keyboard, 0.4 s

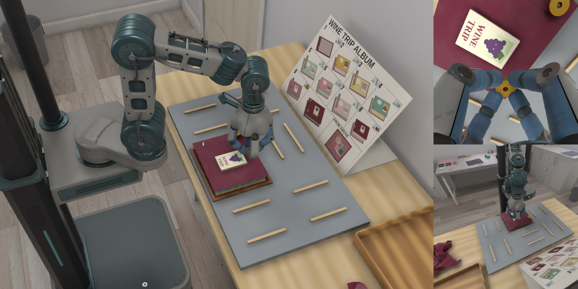R 89 991 877, 1 100 -1, 99 -1 13, 17, tips 0 -18 157, 17 0 156, 0 18 157, -19 0 157. Base. Camera 1111, 0 74 67, 100 0 0

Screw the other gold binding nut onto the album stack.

> a64 f1 w35 q44 x15
